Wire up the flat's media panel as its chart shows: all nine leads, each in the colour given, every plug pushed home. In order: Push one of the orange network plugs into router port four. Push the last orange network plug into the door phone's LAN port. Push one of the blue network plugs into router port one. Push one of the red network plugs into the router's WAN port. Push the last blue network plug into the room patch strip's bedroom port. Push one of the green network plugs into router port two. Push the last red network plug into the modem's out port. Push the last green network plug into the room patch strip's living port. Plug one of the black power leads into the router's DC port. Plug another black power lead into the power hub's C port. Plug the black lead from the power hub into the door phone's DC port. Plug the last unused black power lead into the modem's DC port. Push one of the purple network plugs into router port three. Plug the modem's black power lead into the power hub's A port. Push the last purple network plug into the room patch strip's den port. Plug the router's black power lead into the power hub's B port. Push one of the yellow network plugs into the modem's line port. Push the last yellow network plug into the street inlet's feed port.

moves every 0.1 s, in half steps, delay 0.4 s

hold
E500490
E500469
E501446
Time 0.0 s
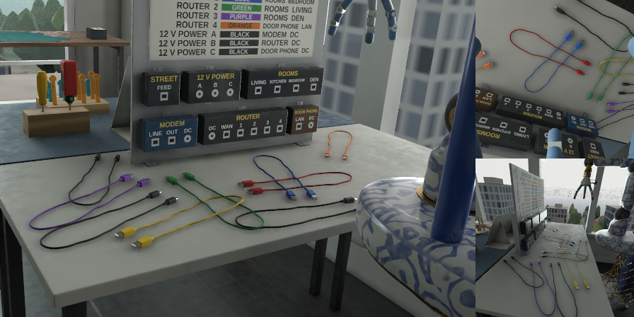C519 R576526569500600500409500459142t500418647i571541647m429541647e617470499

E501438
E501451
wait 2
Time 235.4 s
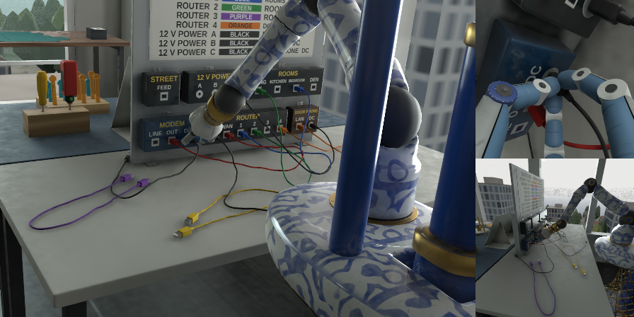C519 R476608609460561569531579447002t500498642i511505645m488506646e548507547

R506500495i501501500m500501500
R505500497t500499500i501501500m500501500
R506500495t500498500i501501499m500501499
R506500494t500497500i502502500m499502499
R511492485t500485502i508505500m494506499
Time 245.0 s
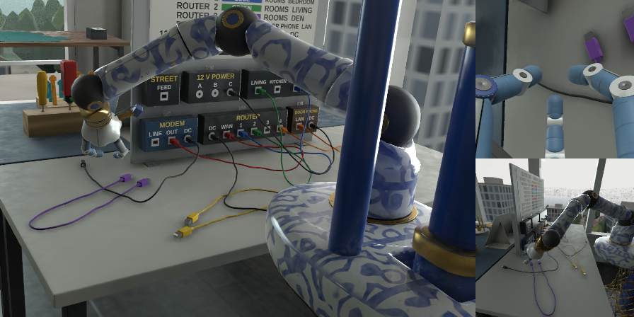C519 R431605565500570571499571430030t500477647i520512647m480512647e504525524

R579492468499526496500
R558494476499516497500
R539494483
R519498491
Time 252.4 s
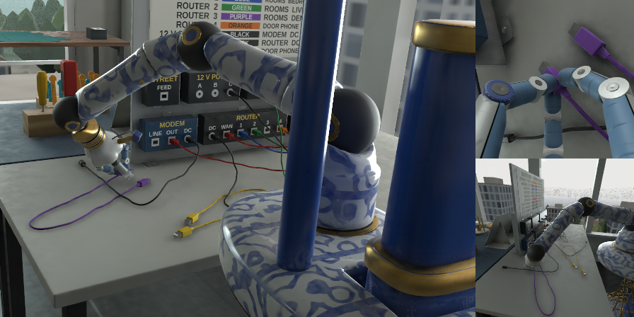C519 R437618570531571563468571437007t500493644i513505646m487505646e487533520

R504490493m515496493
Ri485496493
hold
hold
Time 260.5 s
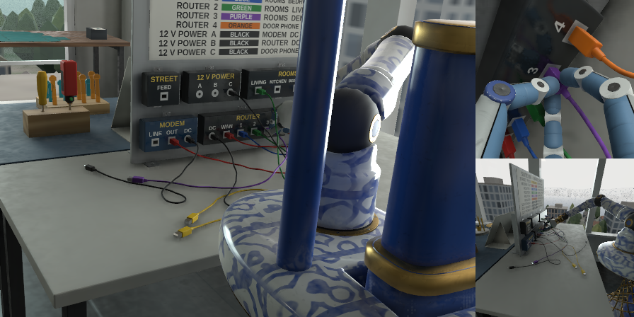C519 R534608646456560567535580451007t500496642i514506647m485506647e589531538

R547452423498498499500t500492502m499501500
R551456411499496497500t500496501
R540466406498496499500t500498501
R501482404496496499500
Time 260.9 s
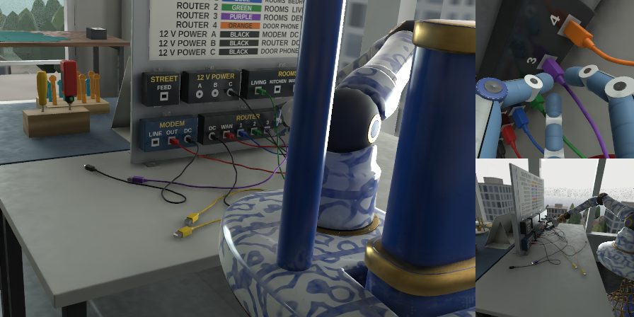C519 R537605641456560567535580451021t500487644i518510646m481510646e593526534

R458492405496496499500t500499501m500501500
R428500415496496499500e466444483
R417504424494496498500e444444499
R409506428494496498500e434448509
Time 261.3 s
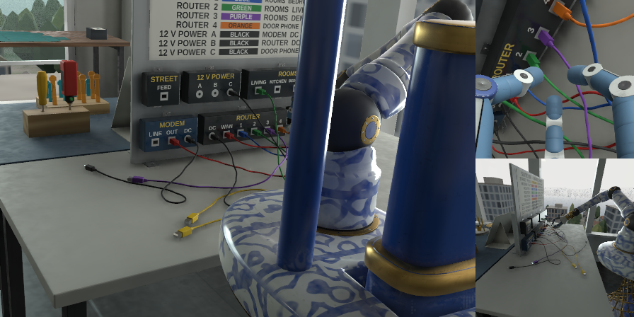C519 R547596622456561566536579451029t500478646i520511646m480511646e604514518

R409506430494496498500e429454511
R409506430e425458512
R409508430496496499500e421464511
R408506431494496498500e419468510
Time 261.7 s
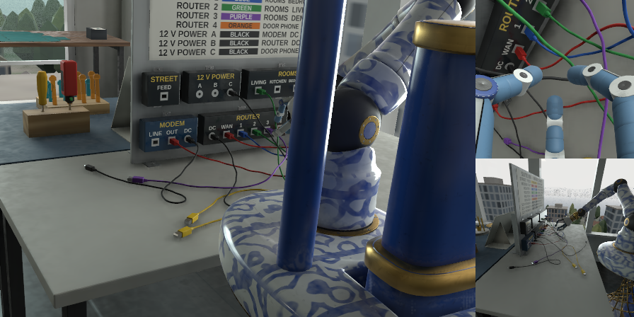C519 R534596602456563564538578450030t500477647i520511646m480512646e597502513

R410506432494496498500
R411506430495496496500
R411506430
R409506430496498499500
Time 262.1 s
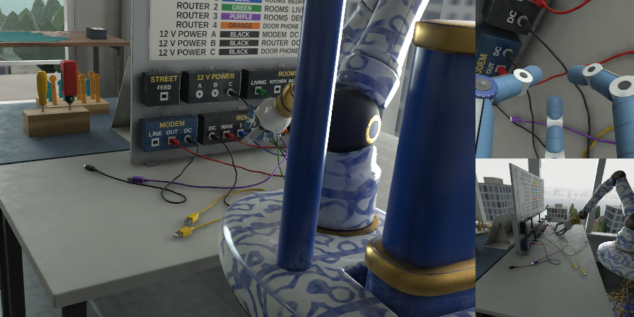C519 R514597587455565561540576448030t500477647i520511646m480512646e581492515

R410506432496496499500
R410506432497496497500
R411506430497498497500
R411506430496498499500
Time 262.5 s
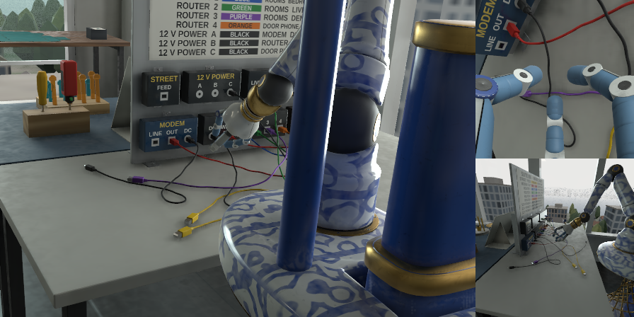C519 R494598571455568559542574447030t500477647i520511646m480512646e563487517

R414506433496498499500
R422504440
R435504448499498497500
R453502462
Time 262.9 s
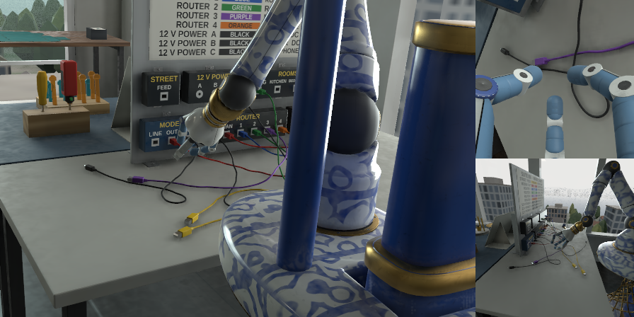C519 R474600556455569556544572446030t500477647i520511646m480512646e545487518

R470502476
R485500489
hold
hold
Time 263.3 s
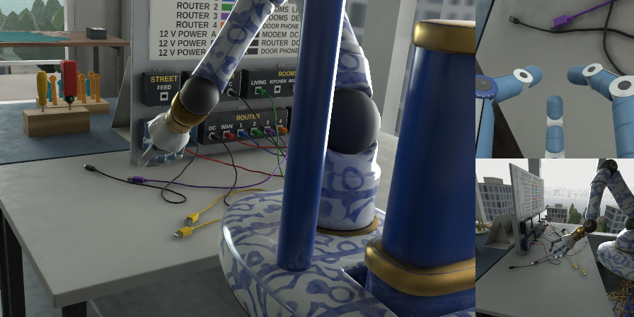C519 R457601542455571555545571446030t500477647i520511646m480512646e530489517

hold
B496500500
B484499500
B472497500
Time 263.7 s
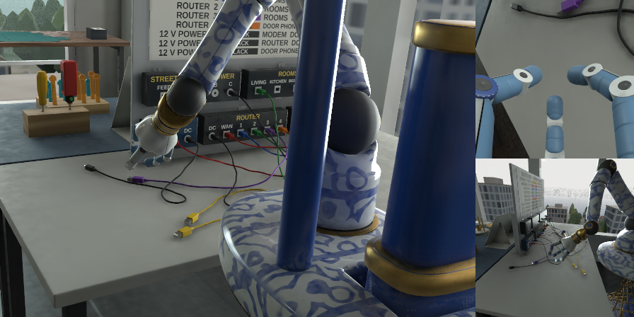C519 R452601539455571554546571446030t500477647i520511646m480512646e526490517

B469497500
B477498500
hold
hold
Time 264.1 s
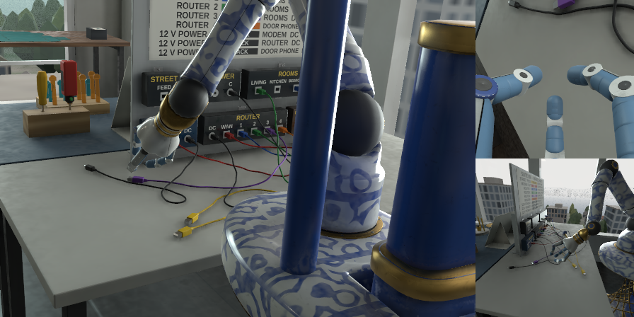C519 R455601535455571554546570446030t500477647i520511646m480512646e527490514

R499502502
hold
hold
hold
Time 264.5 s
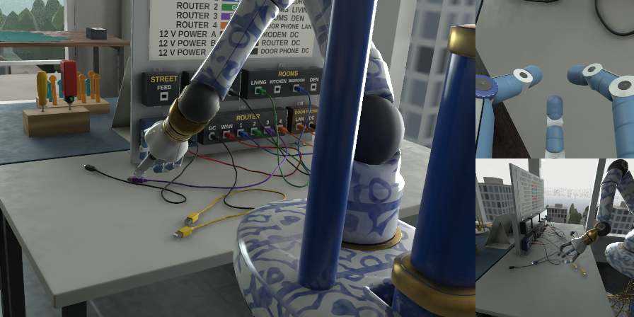C519 R459601528455571554546571446030t500477647i520511646m480512646e532490506

hold
hold
R488500519
R475500540
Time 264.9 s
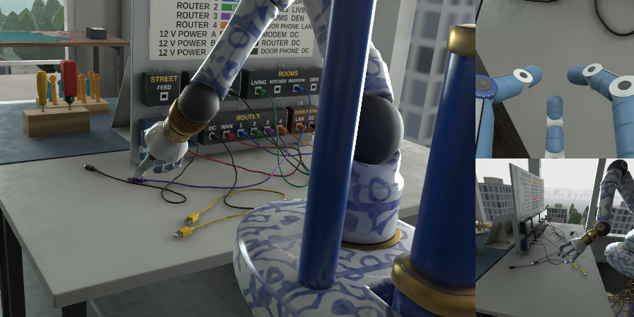C519 R459601528455571554546571446030t500477647i520511646m480512646e532490506

R462502561
R451500577
R447500584
R446500586
R446500586
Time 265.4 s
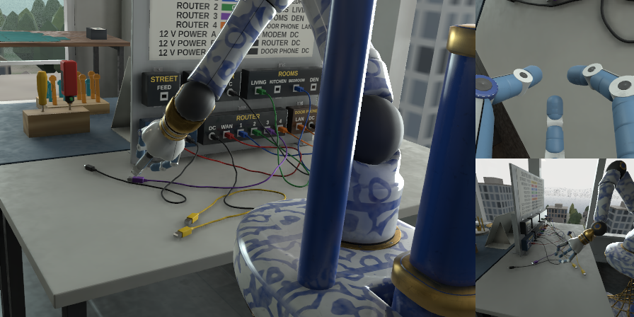C519 R456601532455571554546571446030t500477647i520511646m480512646e532491508

R447502588
R448504586
R446506586500502500500
R447512584
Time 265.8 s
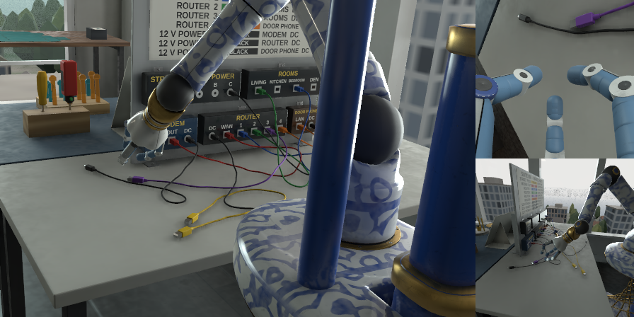C519 R444602550455571554546570446030t500477647i520511646m480512646e528497512

R450522581
R461538563
R473548540501500503500
R482542524
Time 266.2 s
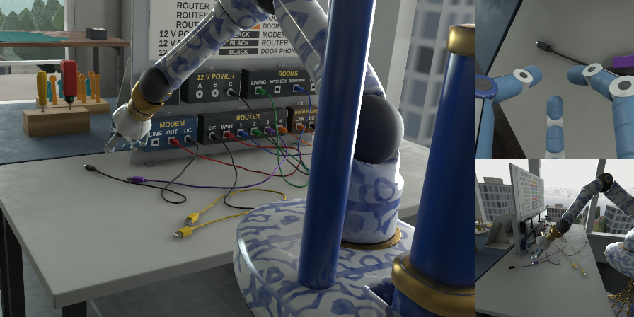C519 R432602570455571554546570445030t500477647i520511646m480512646e520506516

R489530513
R494516505
hold
hold
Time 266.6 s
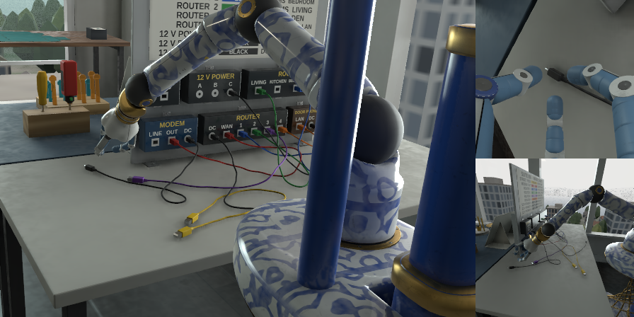C519 R423610583455571554545570445030t500477647i520511646m480512646e513521521

hold
hold
R502500501
hold
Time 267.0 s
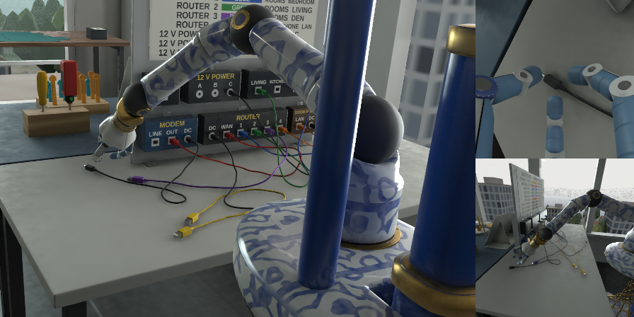C519 R421614585455571555545571446030t500477647i520511646m480512646e511525522

hold
hold
R492504500
R483510501
R472518502500498500500
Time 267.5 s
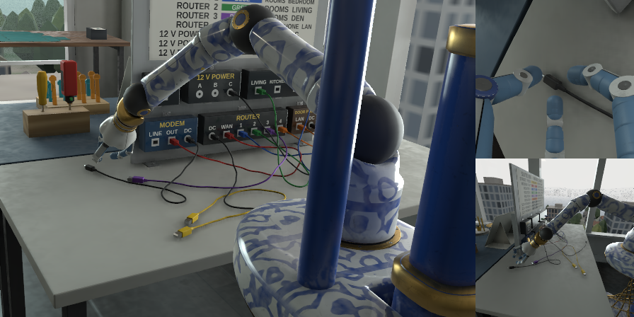C519 R422614585455570555545571446030t500477647i520511646m480512646e511525522

R468524502
R470526501500498500500
R479524500
R491520501
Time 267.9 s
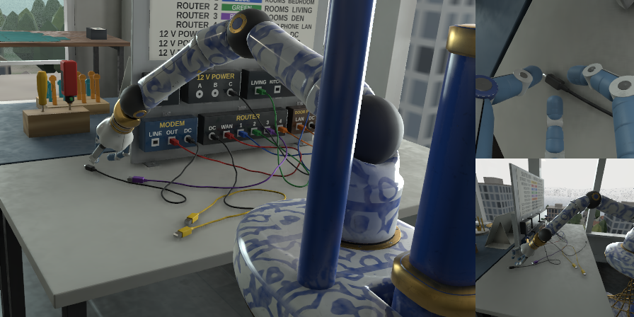C519 R419616585455571554545571446030t500477647i520511646m480512646e510527522

R497514501
R500510500
R500508500
hold
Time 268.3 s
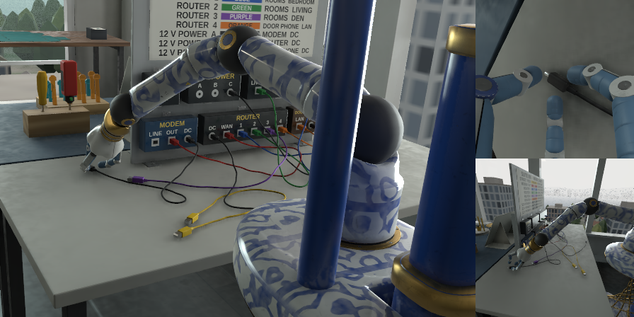C519 R413622585454571554546571446030t500477647i520511646m480512646e506535522

R500506500m500501501
Ri500502501
Ri500503501m500502502
Rt500503500i498501501m501502501
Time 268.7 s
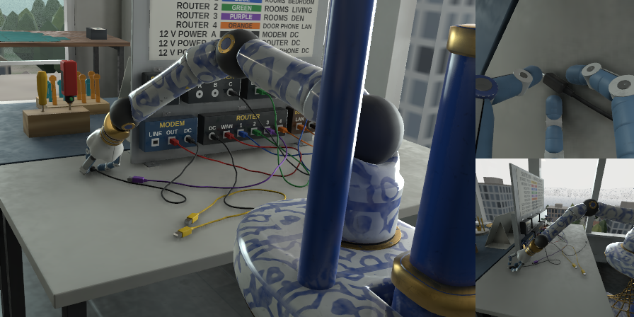C519 R413623585454571554546571446029t500477647i520510646m480510646e505537522

R499506502t500505500i496500501m504500501
R499506502498498499500t500505500m504499501
R500506500t500505500i495499501m504499501
R502506501500500500500t500505500i495499500m505499500
R500506500t500505500i495499500m505499500
Rt500505500i497501500m501502500
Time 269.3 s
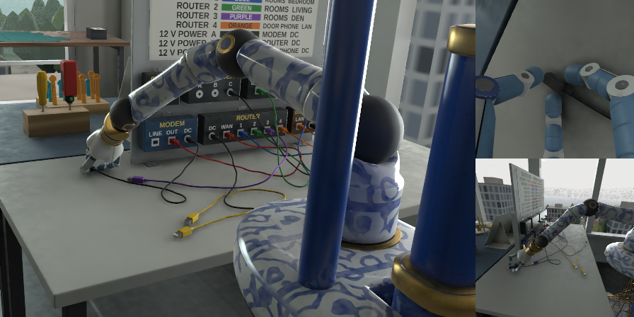C519 R413623585454570554546571447024t500480647i518508646m482508646e505537522

Rt500505500i499502500
Rt500505500
Rt500502499i496500499m505500499
R500502500t500505497i491497496m510497496
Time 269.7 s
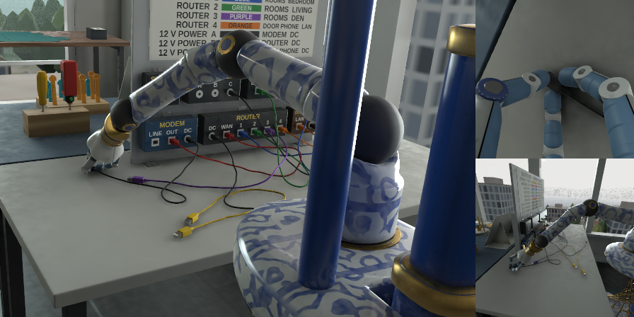C519 R413624585454571553546571447012t500486647i514505647m487505647e505538522

R501490498t500508495i486494493m514494493
R501472498t500509495i486494493m514494493
R504452495t500506497i486494493
R507440490m514495493
R512444483
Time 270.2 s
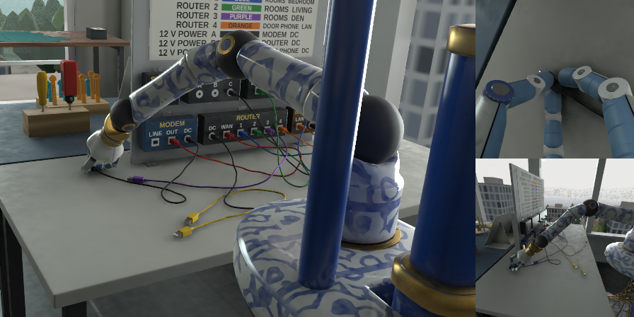C519 R413624586454571553546571447009t500490647i513505646m487505646e505538522

R515456479m515496492
R512470483
R508482488
R504492493t500504497i486495492
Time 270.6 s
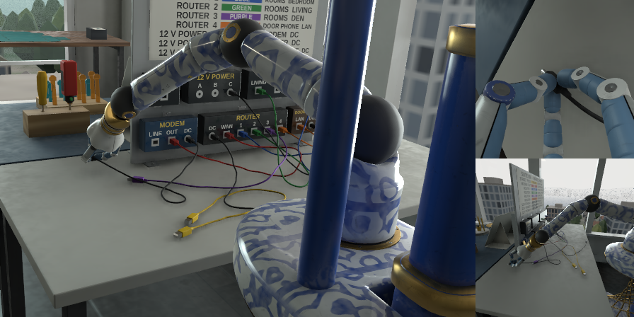C519 R414615584454571553546571447006t500493645i512505646m487504646e507530521

hold
Rt500504498
Ri486496493m514497493
R503500497t500506497i483495491m518495490
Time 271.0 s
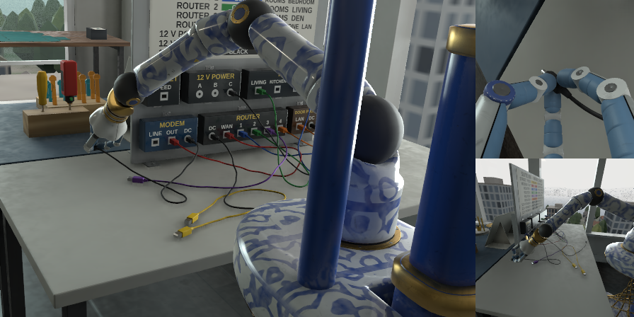C519 R416608581454571553546571447006t500493645i512504646m488504646e510522520

R516496484t500512493i476490485m525491484
R533492468502502501500t500513492i475490483m526490482
R553488452502504501500t500512493
R570488438502504501500t500511494i475490483m527491482e543440488
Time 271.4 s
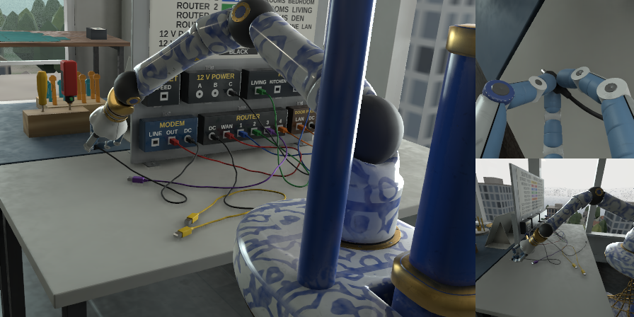C519 R417607580454571553546571446006t500493645i512504646m488504646e510522520

R576486430502506501500t500510494
R576486430502506501500
R576486430502508501500i474490483
R579486435502508501500
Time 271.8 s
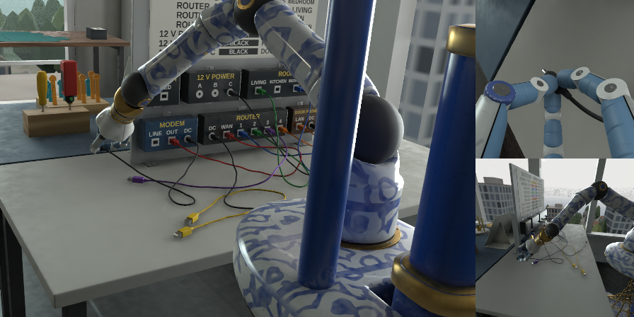C519 R424606574454570555545571446004t500495644i511504646m488504646e513513517

R584482447502508501500
R590476461502510501500
R594470481502510501500
R596464501503508499500t500509495m528492482
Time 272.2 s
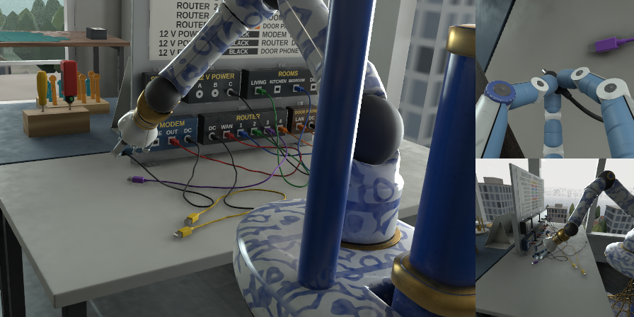C519 R441603558456568558542573446004t500495644i511504646m488504646e524501514

R592460522503508499500
R587458538502510501500i474491482
R584458547502510501500i473491482
R581458550504510499500
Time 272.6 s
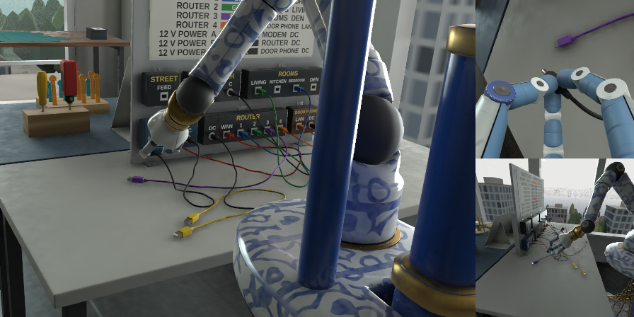C519 R461598550459567562537575445004t500495644i511504646m488504646e535491508

R579458554504510499500m527493482
R576458557502508501500t500508495m528493482
R565460566502508501500
R551464579503508499500t500508496
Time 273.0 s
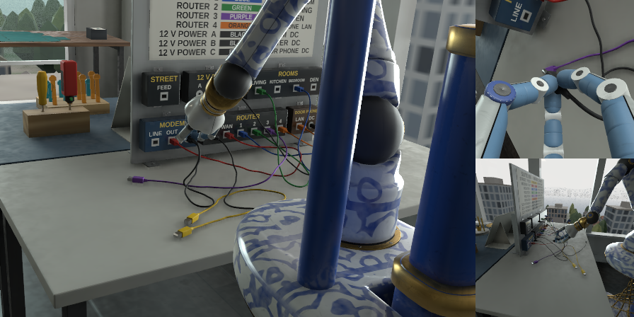C519 R481589557463565566533576444004t500495644i511505646m488504646e548482499

R522474591503506499500
R495484595502504501500t500507496
R469494593502504501500
R452502588m528493481
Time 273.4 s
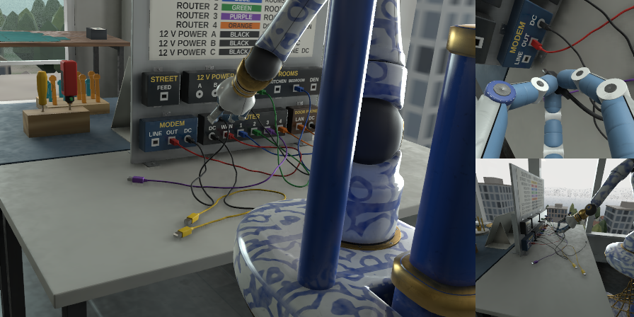C519 R497580570467564570529577443004t500495644i511505646m488504646e556477491

R449506576i473491482
R458504562
R469502545t500507497m529493481
R478502529t500506497
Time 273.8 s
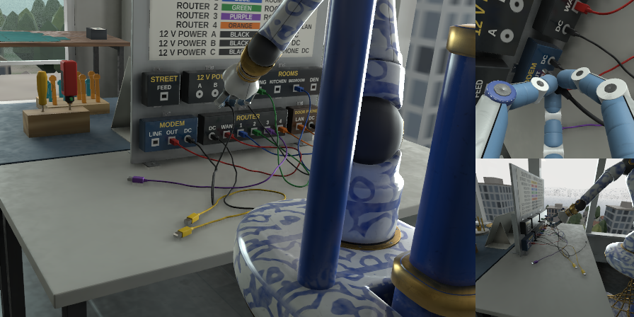C519 R497576591469563571527578443004t500495644i511505646m488504646e554481499

R488502513
hold
Rm529494481
hold
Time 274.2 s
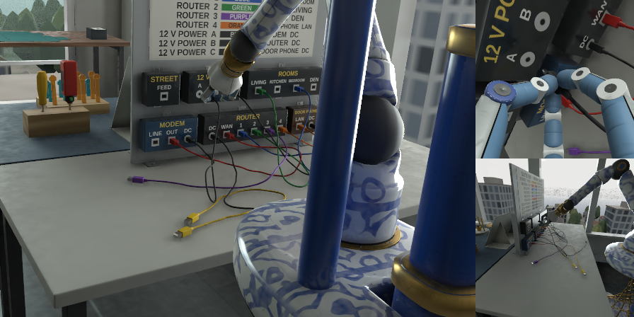C519 R488576605469563572527578443004t500495644i511505646m488504646e544488507

R497500501i473492482
R497500503502496501500
R496498507506494502500t499505497
R496498507506494502500
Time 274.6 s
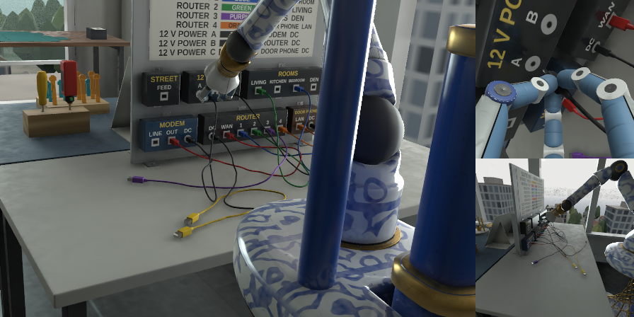C519 R487576607469562572527578444004t500495644i511505646m488505646e542489508

R494496506506494502500m530494480
hold
hold
Rt499504498
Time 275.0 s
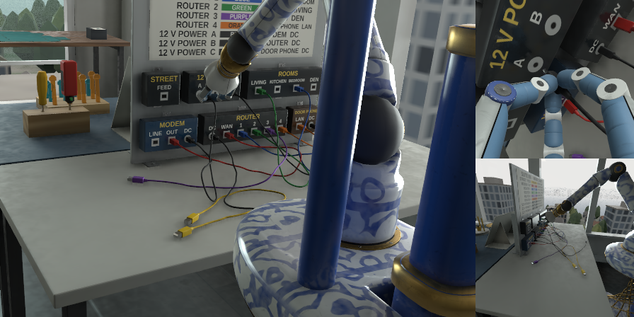C519 R486576608467561572528579446004t500495644i511505646m488505646e545490510

hold
hold
R499502502496498499500
R499500504492496498500i472492481
R496498507
